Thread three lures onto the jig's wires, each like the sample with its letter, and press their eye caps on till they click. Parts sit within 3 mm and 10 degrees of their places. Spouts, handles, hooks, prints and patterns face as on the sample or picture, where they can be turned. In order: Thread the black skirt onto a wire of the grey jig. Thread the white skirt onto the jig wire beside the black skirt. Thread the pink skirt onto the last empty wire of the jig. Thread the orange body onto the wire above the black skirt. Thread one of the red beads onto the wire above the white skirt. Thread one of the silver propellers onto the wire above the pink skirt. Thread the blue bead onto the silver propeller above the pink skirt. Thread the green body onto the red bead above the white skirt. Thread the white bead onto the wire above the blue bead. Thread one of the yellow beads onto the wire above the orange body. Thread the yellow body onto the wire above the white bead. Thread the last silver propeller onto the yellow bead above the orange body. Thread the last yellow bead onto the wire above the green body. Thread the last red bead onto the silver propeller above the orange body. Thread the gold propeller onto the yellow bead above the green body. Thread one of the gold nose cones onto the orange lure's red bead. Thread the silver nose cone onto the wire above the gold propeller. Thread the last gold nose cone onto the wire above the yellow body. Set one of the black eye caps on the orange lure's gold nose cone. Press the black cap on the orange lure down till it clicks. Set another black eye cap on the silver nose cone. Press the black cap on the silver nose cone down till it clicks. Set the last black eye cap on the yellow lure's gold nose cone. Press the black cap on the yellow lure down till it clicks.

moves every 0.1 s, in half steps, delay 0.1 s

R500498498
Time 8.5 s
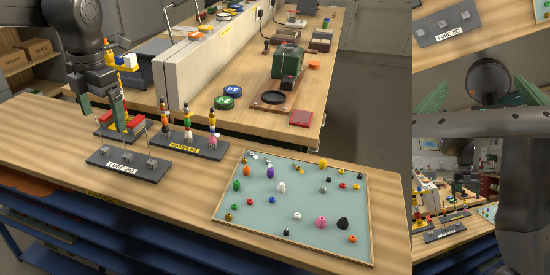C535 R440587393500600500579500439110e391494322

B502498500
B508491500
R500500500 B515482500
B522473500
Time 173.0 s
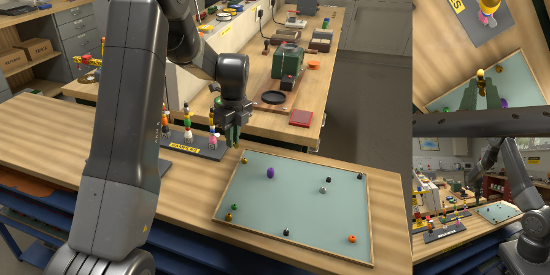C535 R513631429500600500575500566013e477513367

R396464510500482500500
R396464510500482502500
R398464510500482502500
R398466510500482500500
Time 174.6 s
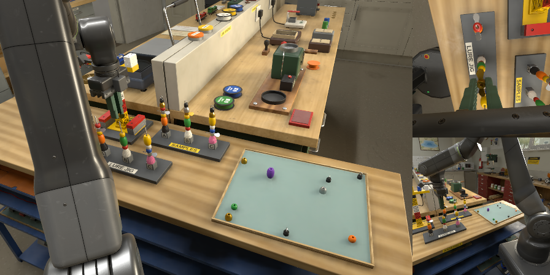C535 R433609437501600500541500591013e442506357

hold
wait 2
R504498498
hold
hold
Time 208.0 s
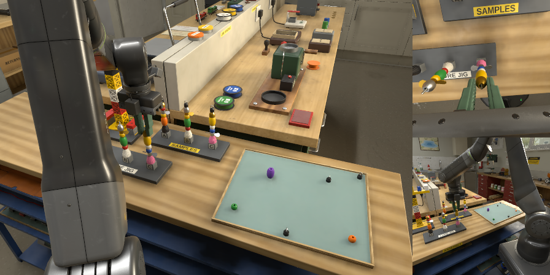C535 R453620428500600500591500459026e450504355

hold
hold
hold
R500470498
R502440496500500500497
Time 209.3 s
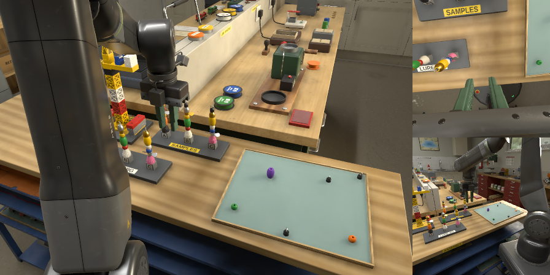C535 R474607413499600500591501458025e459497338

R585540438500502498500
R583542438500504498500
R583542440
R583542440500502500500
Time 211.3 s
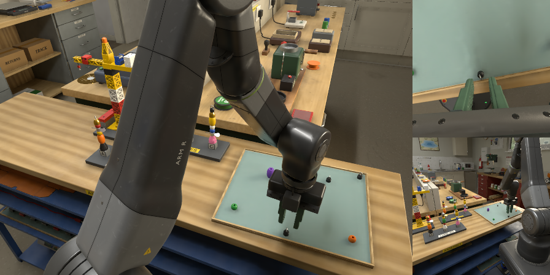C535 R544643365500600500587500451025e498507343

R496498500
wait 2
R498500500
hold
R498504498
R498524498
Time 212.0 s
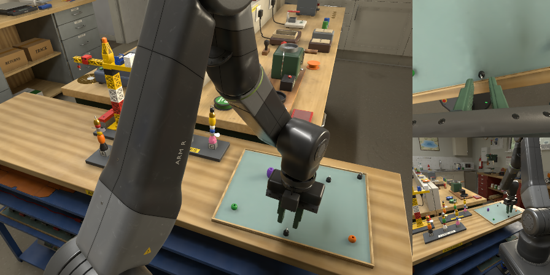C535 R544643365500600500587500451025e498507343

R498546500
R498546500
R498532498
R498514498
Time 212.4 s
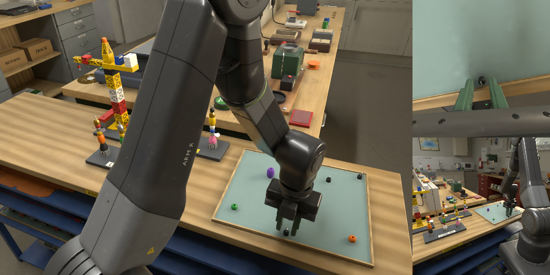C535 R543651365500600500587500451025e503511348

hold
hold
R498498500500500500475
hold
hold
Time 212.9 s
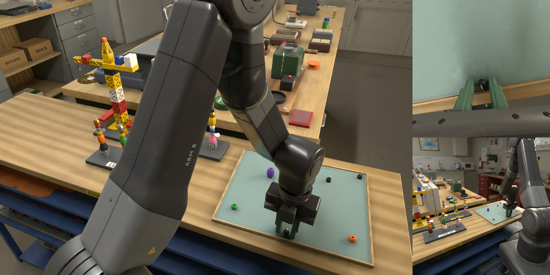C535 R543653365500600500587500451025e504512349

R500500498
hold
hold
R498500498
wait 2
R486480506
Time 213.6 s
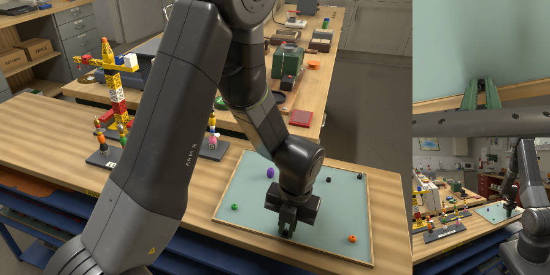C535 R543653365500600500587500451012e504512349

R470460517
R447452531500492500500
R427456546500482500500
R417458552500476500500
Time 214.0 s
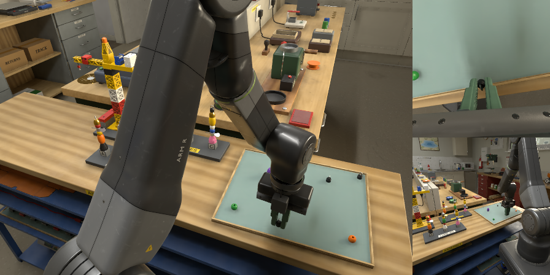C535 R537646369500600500588500453012e496507347

R415460552500474500500
R413460552500474502500
R413462552502474502500
R415462554502472502500
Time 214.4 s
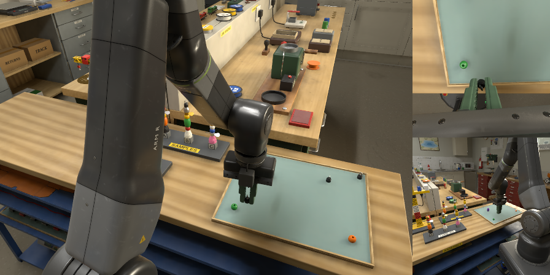C535 R519637380500600499596500471012e481502345

R415460552500472502500
R413460554500472502500
R413462554500472502500
R415462554500472500500
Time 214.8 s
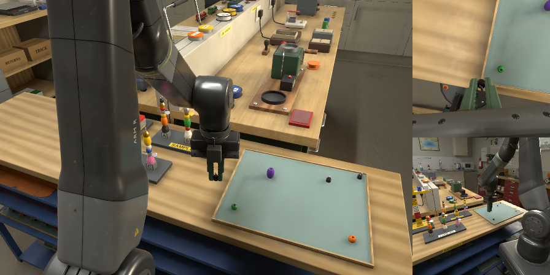C535 R500629392500600500600500491012e469499342

R415462554502472500500
R415460554502472502500
R415460554500474502500
R415464554500474502500
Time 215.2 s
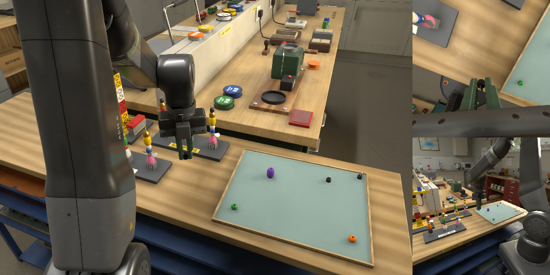C535 R481620404500600500599500513012e461497340

R415468554500472502500
R413470554500472502500
R413476554502474502500
R413482554502472502500
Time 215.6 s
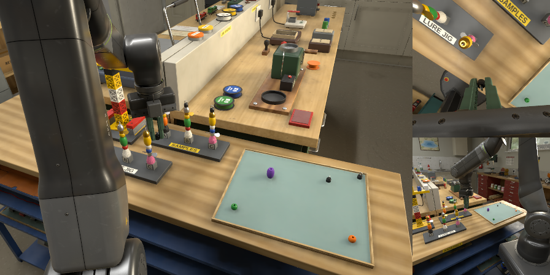C535 R461613416500600499594500533012e454498343

R411484554500472500500
R411488556500474500500
R411490556500474502500
R411494554500472502500
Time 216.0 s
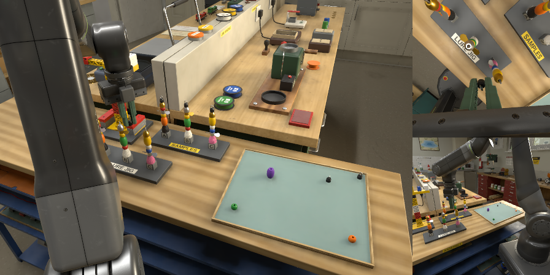C535 R441610428500600500585500552012e447502350

R411498554502474502500
R415500552502480502500
R423500548500486500500
R441500537
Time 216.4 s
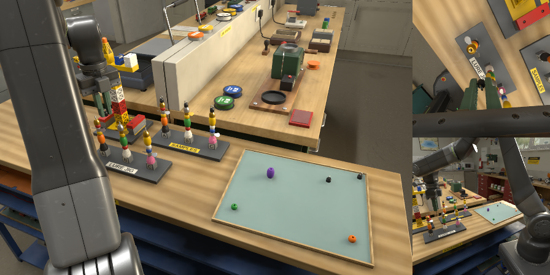C535 R421609440500600500574501567012e437509359

R461500525
R482498510502500502500
hold
hold
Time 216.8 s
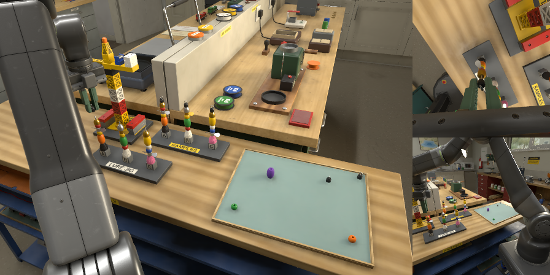C535 R412609447500600500572500569012e432513364

hold
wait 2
R502500496
R504500496
hold
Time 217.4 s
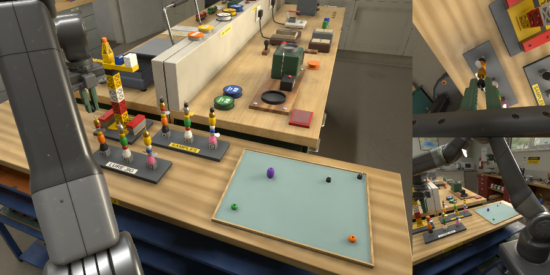C535 R412610446499600500572501569012e432513364

hold
hold
R502508498
R502520496
R502522498
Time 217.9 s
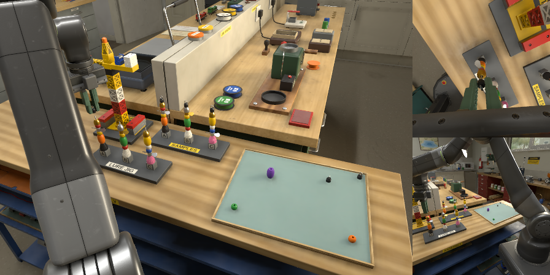C535 R412611446499600500572501569012e432513364

R500518498
R500518498
R500516498
R502516498
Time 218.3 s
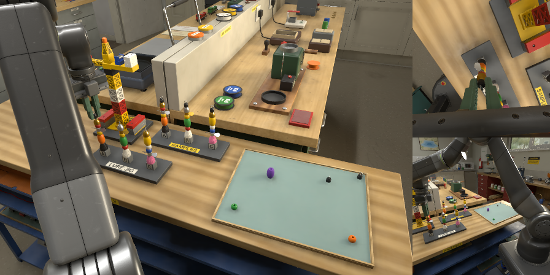C535 R412616446499600500572500569012e432514366

R502518498
R502520498
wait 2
R502508498
R502500498498500500510
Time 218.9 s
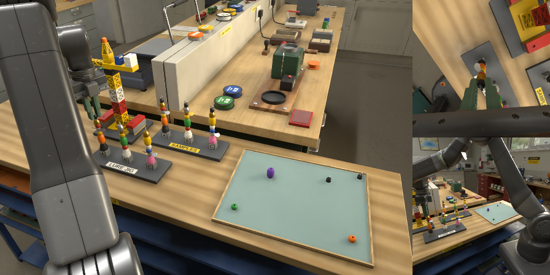C535 R412616446499600501572500569012e431515366

R502498496500500500509
R502498496500500500500
hold
hold
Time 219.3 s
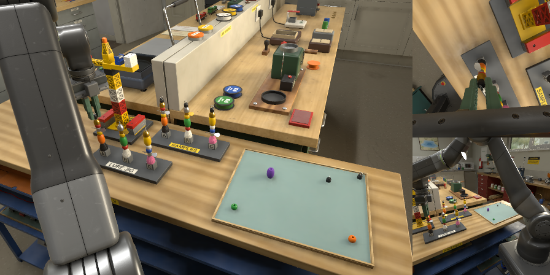C535 R412616446500600500572500569018e432514366

hold
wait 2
R500484498
R500470498
R502470498
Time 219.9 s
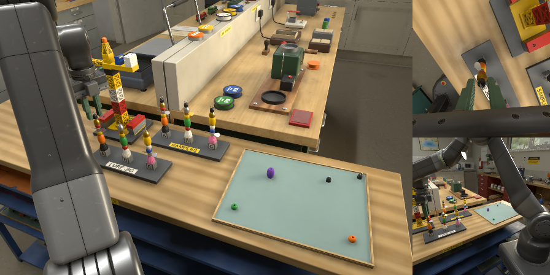C535 R412614446500600500572501569021e432514365

R502478498500498500500
R502486500500486500500
R500494498500472500500
R500500498502466500500
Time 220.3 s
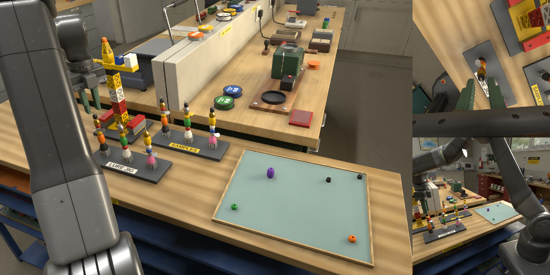C535 R412609446500600500569501573021e432513364

R502500498502466500500
R502498498500468500500
R500500498500470500500
R500500498500480500500
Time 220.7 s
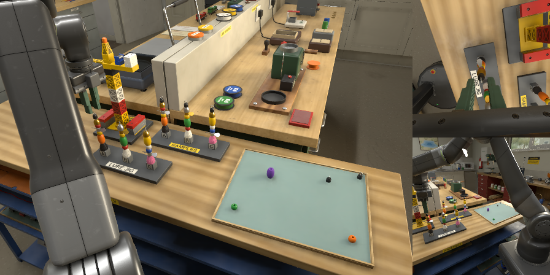C535 R412609446500600500548500588021e432513364

hold
hold
R502498498500502500486
hold
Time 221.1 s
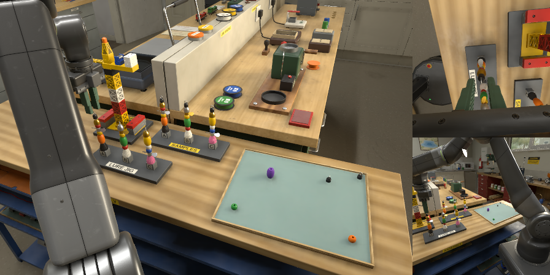C535 R412610446500600500540500592021e432513364

hold
hold
hold
hold
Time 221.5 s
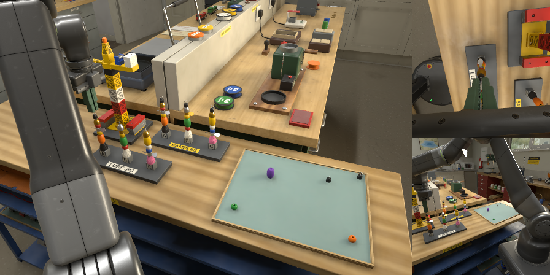C535 R412610446500600500541500591004e432513364

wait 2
R500506498
R500512496
R500516498
R502514498
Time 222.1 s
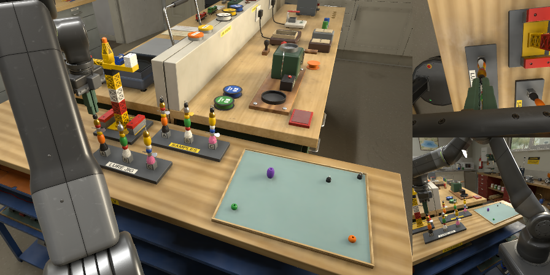C535 R412612446500600500541500591004e432513364

R502514498
R502514498
R502522498
R502528498
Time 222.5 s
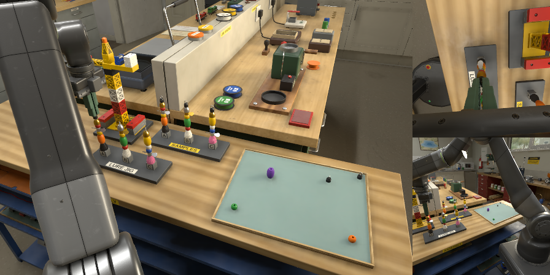C535 R412613446500600500541500591004e432514365

hold
hold
hold
R500512498
R500498498498500500518
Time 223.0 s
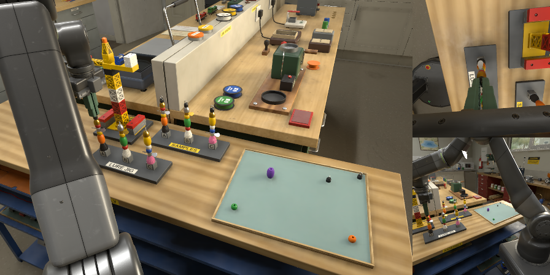C535 R412613446500600501541500591004e432514365

R502496498
hold
hold
R500498498502502500500
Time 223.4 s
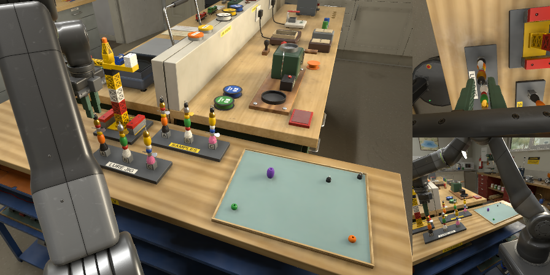C535 R412613446500600500541500591022e432514365

R500500498502514500500
R500504498500528500500
R502506498500534500500
R502506498500534500500
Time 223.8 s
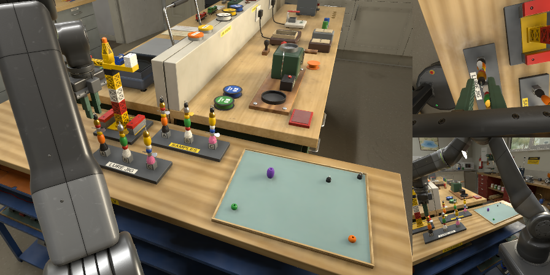C535 R412614446500600500553500585022e432514365

R502506498500534500500
R500506498500530500500
R500502498500518500500
hold
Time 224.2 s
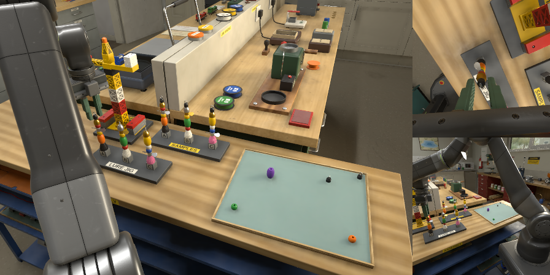C535 R412615446500600500572500570022e432514366

hold
R502500498500500500478
hold
hold
R500498498
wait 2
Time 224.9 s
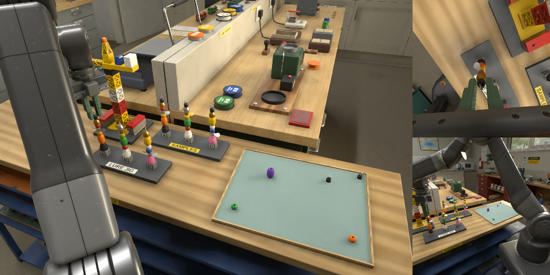C535 R412615446500600500572500569012e432514366

hold
hold
R500496498
R500494498
hold
hold
R500496498
R500498498500500500511
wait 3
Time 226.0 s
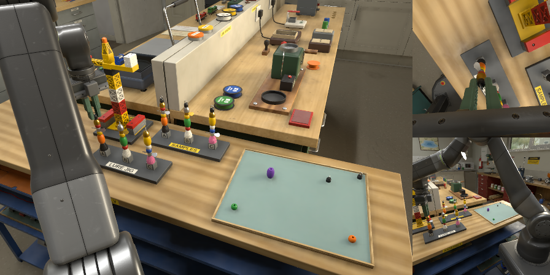C535 R412615446500600500572500569014e431514366

hold
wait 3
R502472498500500500503
R508448496
R542454487500504500500
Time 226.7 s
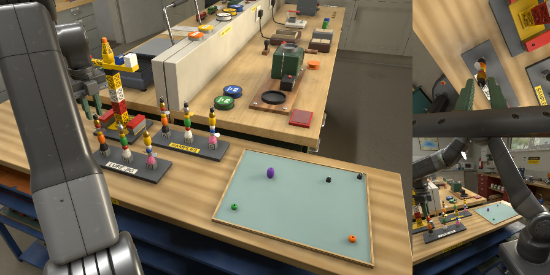C535 R412613446500600500572500569023e432514365

R578478480500508500500
R600500478500514502500
R603514476500520500500
R603522476500524500500
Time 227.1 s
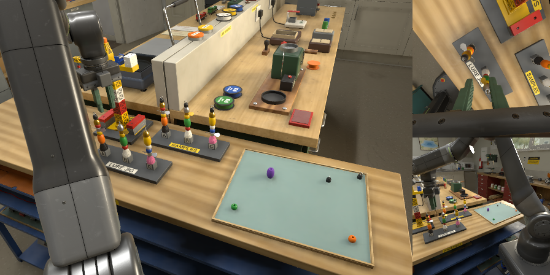C535 R427608443500600500577500564026e439509360

R601522476500524500500
R601520476500524498500
R601522476500526498500
R601522476500526500500
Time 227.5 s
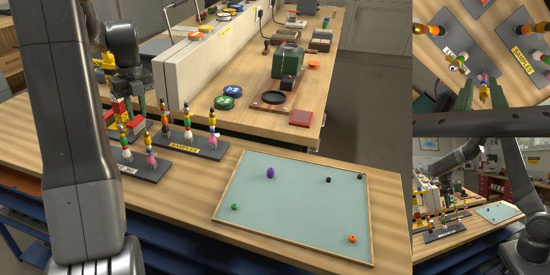C535 R449613438500600500587500549026e449506359

R603520476500524500500
R603520476500524498500
R601522476502524498500
R601522474500524500500
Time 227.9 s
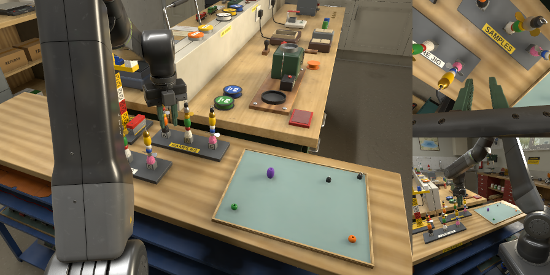C535 R472618434500600500595500531026e458506359

R603520476500526500500
R603522476500526498500
R601522474500524498500
R601520474500524500500
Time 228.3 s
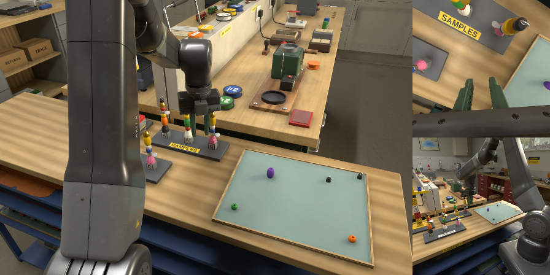C535 R495623429499600500599500512026e468507361

R601520476500524500500
R601522476500524498500
R601520476500524498500
R599520476500526498500
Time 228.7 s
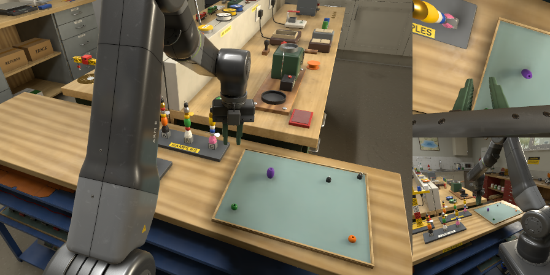C535 R518628424499600500600501494026e479511363

R601522476500526498500
R601522476500524500500
R601522476500524500500
R599520476500524498500
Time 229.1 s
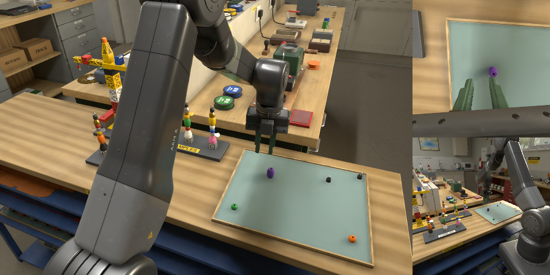C535 R541633419499600500597501475026e492516365

R599520476500524498500
R601522476500524500500
R599522476500524500500
R596520478500518498500
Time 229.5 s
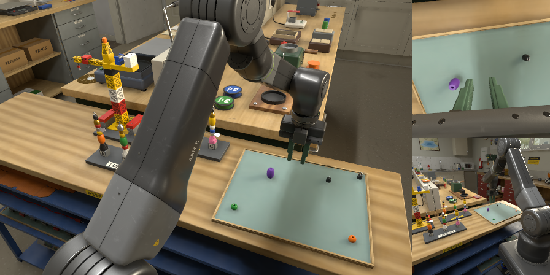C535 R563638414499600500590501457026e506524367

R588518480502512498500
R568514482
R544508489
R520502496
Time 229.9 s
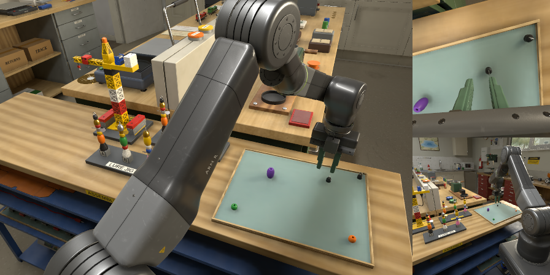C535 R582643410499600500586501448026e518533367

R504500498
hold
hold
hold
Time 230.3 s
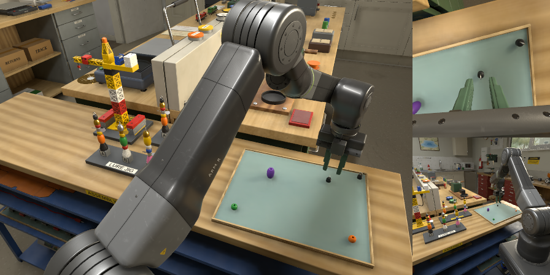C535 R585643409500600500586500448026e520534366

hold
R496498500
hold
R496498500
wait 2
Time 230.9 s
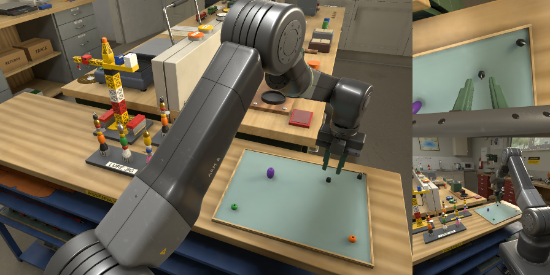C535 R585643410500600500586500448026e519534367

hold
R498524498500502500500
R498548498
R498548500
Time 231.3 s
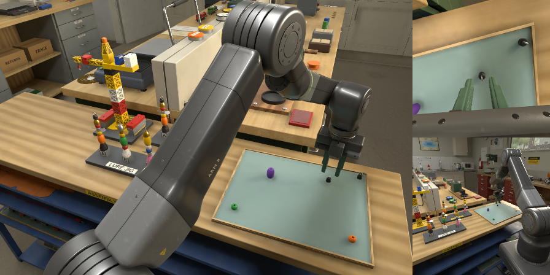C535 R585647409500600500585501448026e520535367

R498530500
R498514498
hold
hold
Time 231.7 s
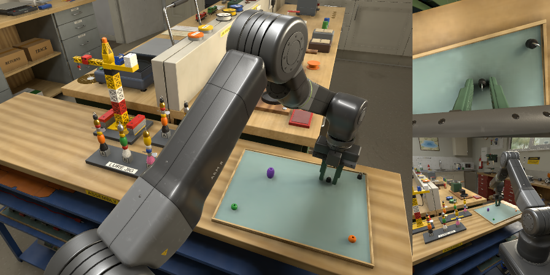C535 R585653409500600500585500448026e522539369

R500498500500500500474
hold
hold
hold
hold
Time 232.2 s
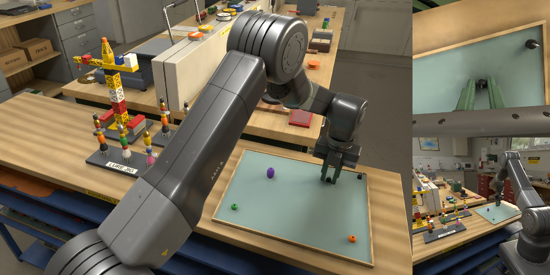C535 R585653410500600500585501448013e522539369

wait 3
R484478502
R464460505500504500500
R436456509500510500500
R412464516500518500500
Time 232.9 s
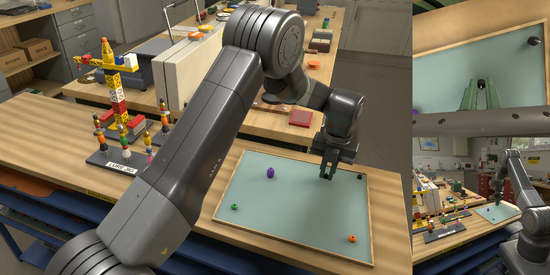C535 R581649410500600500585501447013e519535368

R400466518500524500500
R398468518500528500500
R398470518500530500500
R398470518500532502500
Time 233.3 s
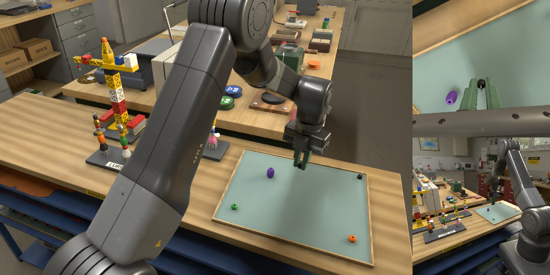C535 R561641414500600501574500433013e505524367

R398470516500532502500
R400470516500530502500
R400470518500530500500
R398470518500530500500
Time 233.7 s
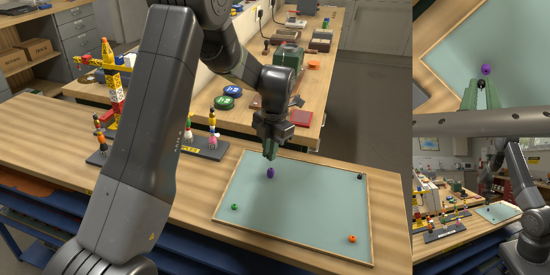C535 R539635418500600500556500417013e491516365

R398470518500530502500
R400470516500530502500
R400472516500530502500
R398472516500530500500
